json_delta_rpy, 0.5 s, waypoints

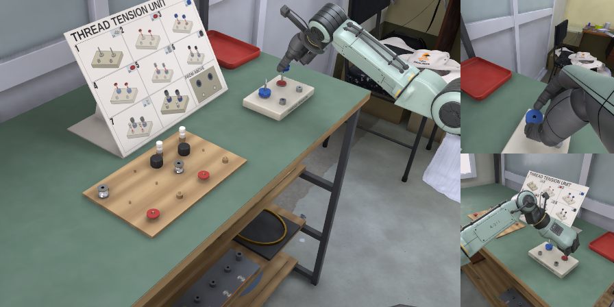R 673 -88 94, 50 10 -86, 20 -98 0, 16, tips 20 32 149, 20 80 150, 8 53 86, -13 49 76. Camera 4 1029 721, 48 -64 -59, -77 -63 6

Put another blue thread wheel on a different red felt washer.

{"arm": {"position": {"x": -0.4, "y": 0.7, "z": -11.7}, "grip": 0.11, "thumb": {"thumb_x": 0.0, "thumb_y": 2.2, "thumb_z": -0.4}, "index": {"index_x": 0.1, "index_y": -2.2, "index_z": -0.4}, "middle": {"middle_x": -0.1, "middle_y": -0.2, "middle_z": 0.4}, "ring": {"ring_x": 0.0, "ring_y": -0.1, "ring_z": 0.5}}}
